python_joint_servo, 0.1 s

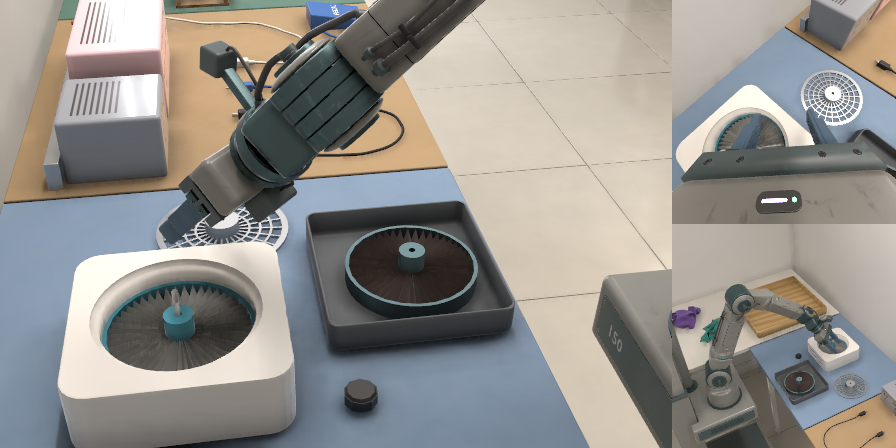R joints 13 18 14 113 -69 33 -83, 613 -107 928, 50 -45 -74, -67 -74 0, 64. Torso joints 396. Camera 581 591 1392, -12 -81 -57, -99 14 0
arm.servo_j([0.222, 0.322, 0.246, 1.977, -1.196, 0.584, -1.455])
arm.gripper.move(0.064)
torso.move(0.396)

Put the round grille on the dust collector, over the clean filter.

arm.servo_j([0.259, 0.327, 0.180, 1.977, -1.223, 0.600, -1.391])
